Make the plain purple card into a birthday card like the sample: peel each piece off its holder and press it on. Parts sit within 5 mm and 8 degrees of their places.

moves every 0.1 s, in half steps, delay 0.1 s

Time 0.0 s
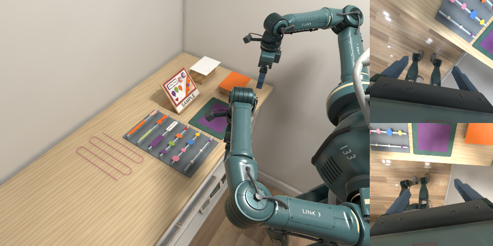C546 R579656463499600501531500595110e651607486 L545676390501600500531500595110e539632316

hold
B502502500
B508506500
B516512501
B524518502
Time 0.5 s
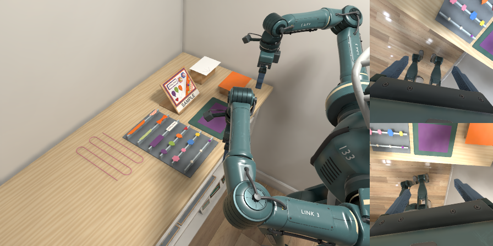C546 R577656462499600500531500595110e650607485 L543676389500600500531500595110e538632316

B530523502
B537528502
B541532502
B545535503
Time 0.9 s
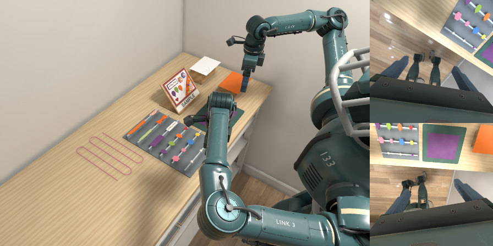C546 R561656456499600500530500595110e635607480 L527676383500600500530500595110e524632310

B547536503
B549537503
B548536502
B546535502
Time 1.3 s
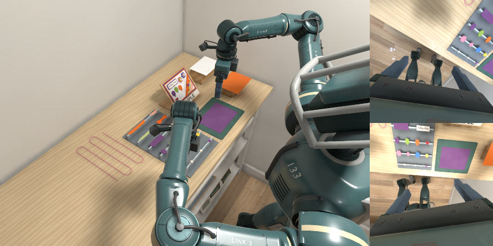C546 R536656447499600501529500596110e610607472 L503676373501600500529500596110e501632301

B542532502
B538529503
B532525502
B526520502
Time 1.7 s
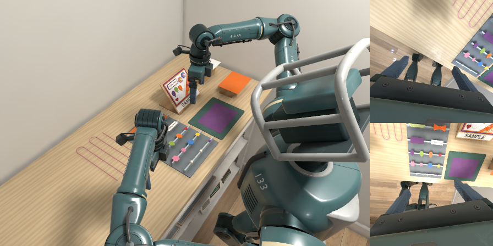C546 R514656439499600501529500596110e588607464 L482676365501600500529500596110e480632292

B519514501
B511508501
hold
hold
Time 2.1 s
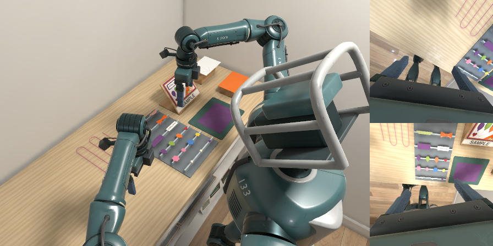C546 R506656436500600501528500596110e577607460 L473676362501600500528500596110e470632288

hold
hold
hold
R510508510499508503460 L497500479
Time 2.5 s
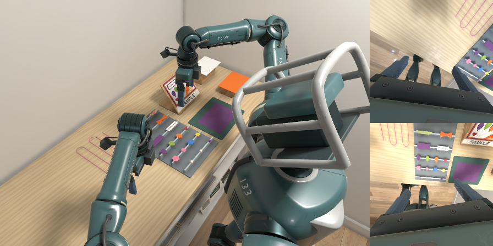C546 R506656436499600501528500596110e578607460 L474676362501600500528500596110e470632288

R524518523498516505460 L495500457
R539528538498526508460 L491500439
R547532547496532509460 L489500431
R549536551495536512461 L487500427
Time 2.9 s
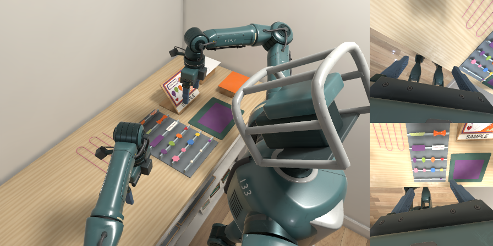C546 R512660442495600500542503591085e584614464 L473676352500600500529500596110e470633280

R549538551497536511500 L488500429
R550538552497536511500 L490500441
R547536552497534511500 L493500458
R542534547498532508500e514644492 L497500479
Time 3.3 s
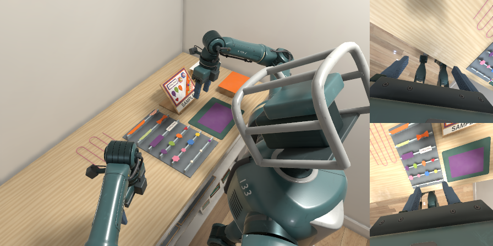C546 R522668453485599498563511577051e596642470 L471676339501600500529500596110e472635266

R539532542497530506500e526586481
R542530543498530505500e548556476
R546532550499532510500e553554468
R550534557499534510500e557558462
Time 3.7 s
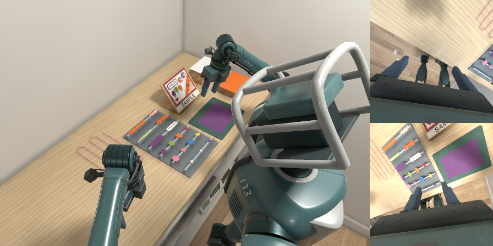C546 R531675462479598500578517560051e601665466 L471676337501600500529500596110e472635263

R552536556497536511500e552554457
R551536554496538509500e554542456
R551538554496538509500e557530455
R552538556497536511500e559518454
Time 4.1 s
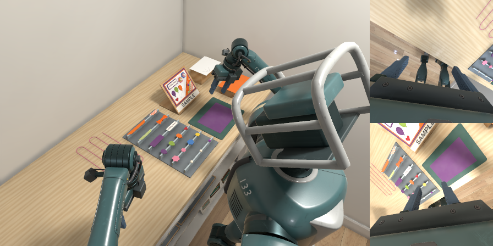C546 R542682474472596503589525537051e613676458 L471676337501600500529500596110e472635264

R552538556497536511500e561510453
R552536556495538512500e553506455
R550536557495538512500e536516457
R550536557497536511500e524524461
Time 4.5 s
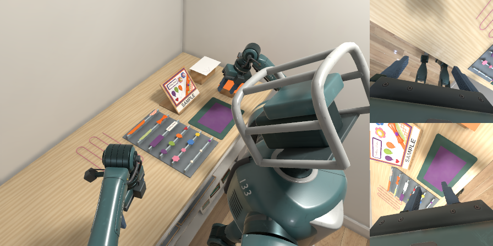C546 R553690486465593509593534511051e625679448 L471676337501600500529500596110e472635264

R550536557497536511500
R553536558497536511500
R553536558497536511500
R553538558497538511500
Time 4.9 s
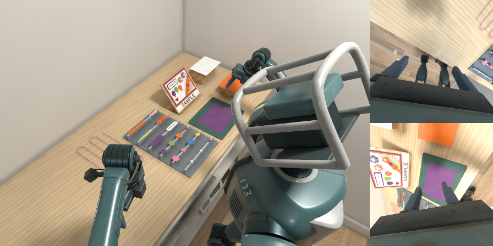C546 R564698498461591516590541486051e629684441 L471676337501600500529500596110e472635264

R553538558497538511500
R552536556497536511500
R548532553497534511500
R541528546498530508500
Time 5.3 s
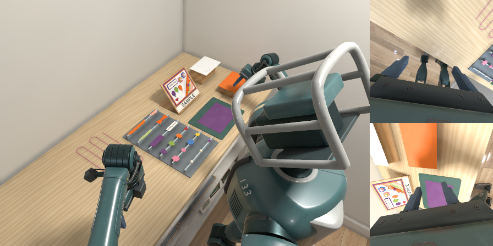C546 R575706510459588524579547462051e629688436 L471676337501600500529500596110e472635264

R532522533498522505500
R518512520499512503500
R507504508
hold
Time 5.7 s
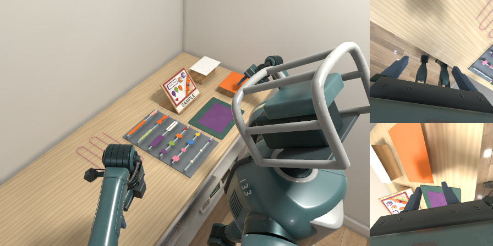C546 R581710516459587528572550451051e629690436 L471676337501600500529500596110e472635264

hold
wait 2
R494516506500502500500
R489534513
R485548518501502502500
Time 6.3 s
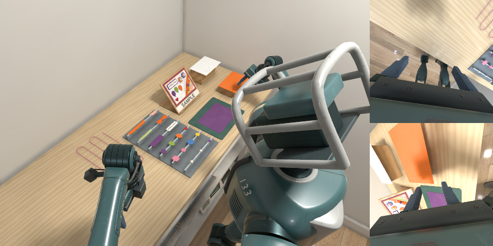C546 R581711517459587529571550451051e629690436 L471676337501600500529500596110e472635264

R480550522501502502500
R476536523500502500500e478510514
R471514523
R477492517
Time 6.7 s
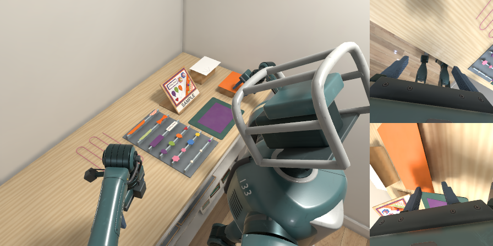C546 R577720521459587529570550450051e625692437 L471676337501600500529500596110e472635264

R485476510500500500462
R493472504
R497474502
R498484501
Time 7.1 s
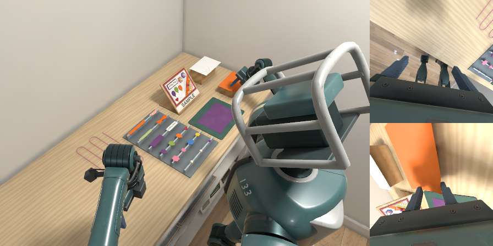C546 R573717523460587529570550449041e623690441 L471676337501600500529500596110e472635264

hold
hold
R498506501500500500487
hold
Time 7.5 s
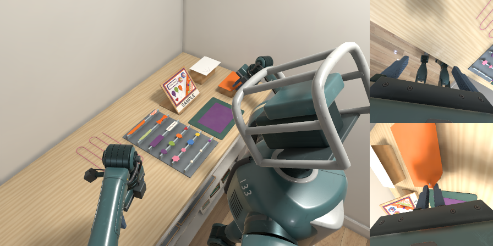C546 R573714523459587529570550450013e623689442 L471676337501600500529500596110e472635264

R502500499
hold
hold
hold
R504484503
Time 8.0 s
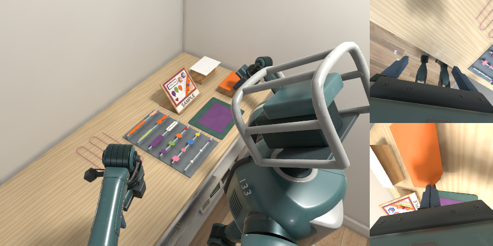C546 R573715523459587529570550450000e623690441 L471676337501600500528500596110e472635264

R507468505
R512458509
R513466511
R512468509
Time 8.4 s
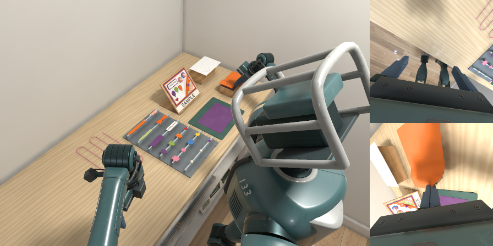C546 R574710525459586529570550450000e623688443 L470676337501600500528500596110e472635264

R511466508
R509458509
R510458515
R501436518
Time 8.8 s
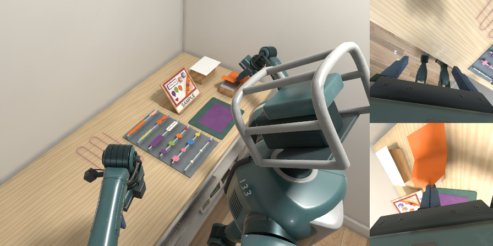C546 R575703527459586529570551450000e623684446 L470676337501600500528500596110e472635264

R484422513
R458424491500500500500
R441446464
R432476439
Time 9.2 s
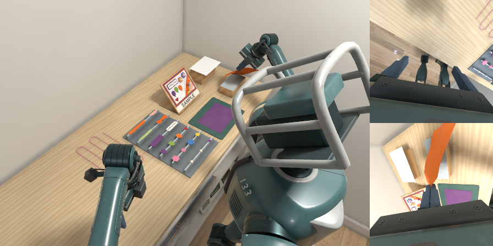C546 R572689529459587529570550450000e621677452 L471676337501600500529500596110e472635264

R428498423e500522488
R428510419e499526487
R427512417
R428512416
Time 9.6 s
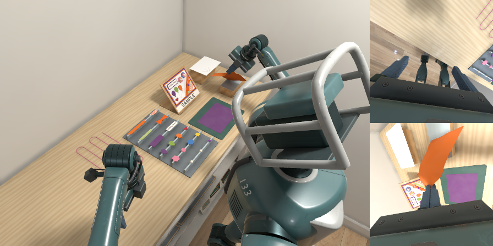C546 R557686514460587530570550449000e621680451 L471676337501600500529500596110e472635264

R428512416
R433514416
R441522418498498501500
R466538423
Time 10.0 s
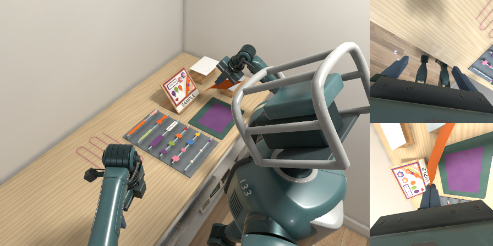C546 R543689497460586530570550449000e620682450 L471676337501600500529500596110e472635264

R491554430
R508562436498500501500
R515564441
R518566446
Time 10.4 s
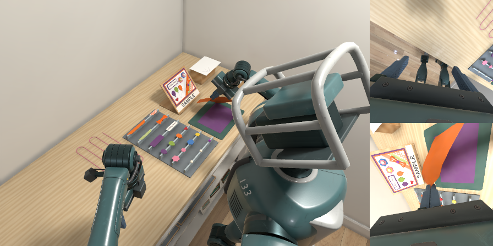C546 R539699482460587530570550450000e624687443 L471676337501600500529500596110e472635264

R519568453
R518568458498500501500
R516564463
R514550472
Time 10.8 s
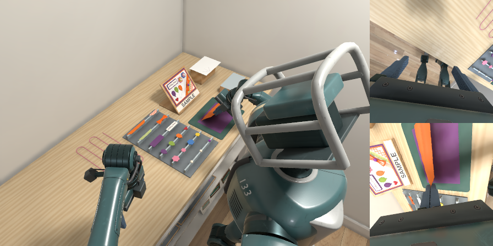C546 R543713472460587530570550449000e631693430 L471676337501600500529500596110e472635264

R510534481
R504518491
hold
hold
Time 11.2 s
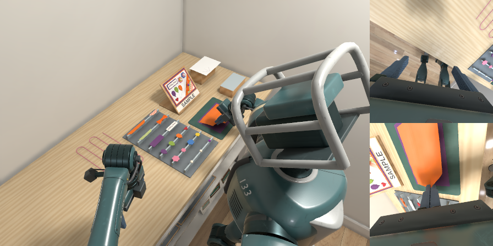C546 R546722468460587529570550449000e634694422 L471676337501600500529500596110e472635264

hold
hold
hold
R504504503499498503500
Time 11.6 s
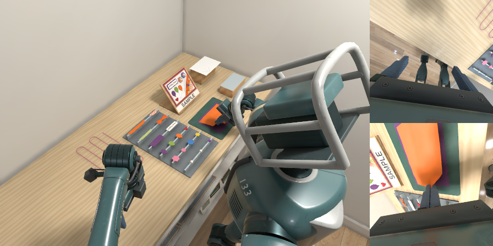C546 R546722468460587529570550449000e634694422 L471676337501600500529500596110e472635264

R505510504497496504500
R504516503
R501518502498500501500
R500518500
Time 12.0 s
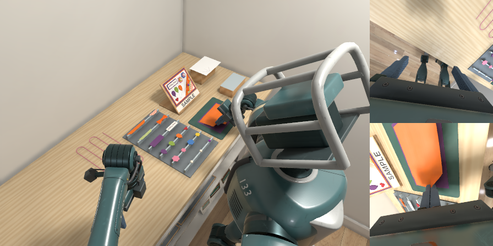C546 R546724468458586527570550450000e635694421 L471676337501600500529500596110e472635264

R500514500
R500508500
R500502500499500498510
R501500502493500488509
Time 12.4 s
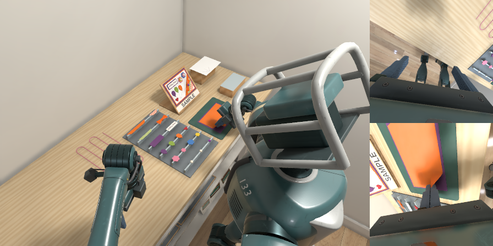C546 R546726468458586527570550449000e635695420 L471676337501600500529500596110e472635264

R503500501485500476516
R501500502482500471500
R503504501482500471516
R502506499480500472500
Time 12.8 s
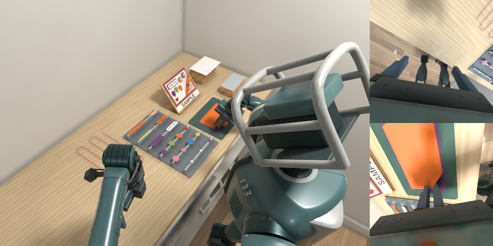C546 R546726468470593519576536445010e631692431 L471676337501600500529500596110e472635264

R502508499479500470521
R501508502481500470500
R501508502482500471512
R501510502482500471500e458458560
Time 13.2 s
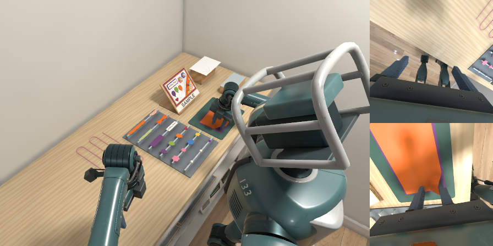C546 R546728468490599506581511442035e623686445 L471676337501600500529500596110e472635264

R501512502483498473500e461444561
R501510502489500483500e477458538
R502508499494500494509e491486512
R504506495
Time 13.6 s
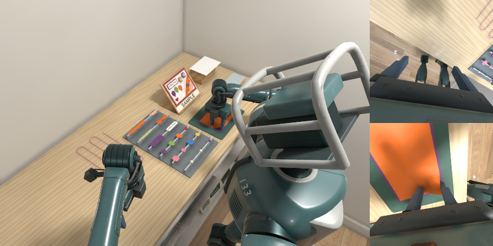C546 R546730469508600494581490442044e615677456 L470676337501600500529500596110e472635264

R504508495500500500510
R508506493 L498500501
R507506496
R507496496
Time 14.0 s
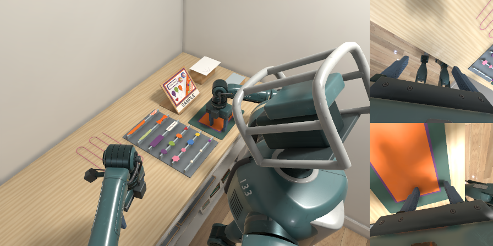C546 R547730468508600494581490442062e616678455 L471676337501600500529500596110e472635264

R508486498500500500464
R510486517501500502500
R514494538502500503500
R518502557504500507500
